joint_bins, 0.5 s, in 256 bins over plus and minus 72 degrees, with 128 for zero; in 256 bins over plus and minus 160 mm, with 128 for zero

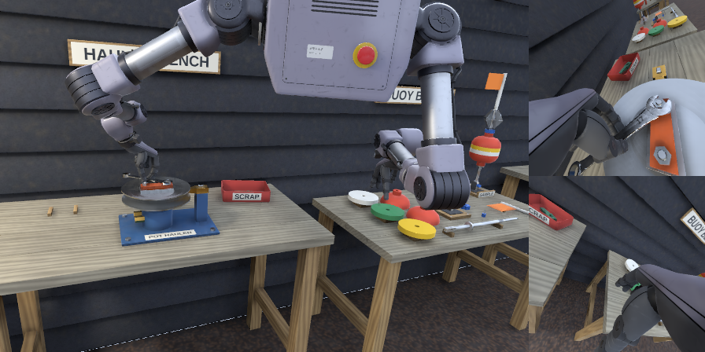R joints -27 6 129 3 -65 4, 328 -288 182, 0 0 -100, 100 0 0, 96, tips 15 -12 123, 26 105 124, 5 106 125, -16 106 122, -40 102 103. L joints -18 59 94 84 -48 -39, 368 506 159, -9 -5 -99, -85 52 5, 13, tips 14 -29 125, 21 -57 124, 5 -56 124, -12 -43 56, -28 -40 51. Torso joints 618. Base. Camera -827 153 580, 95 -4 -31, -1 -100 8

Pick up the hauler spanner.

128 129 128 128 128 128 255 128 128 128 128 128 128 128 128 128 128 128 128 128 128 128 144 118 121 124 106 111 0 129 128 128 129 126 129 128 127 128 128 128 128 128 128 128 128 128 128 128
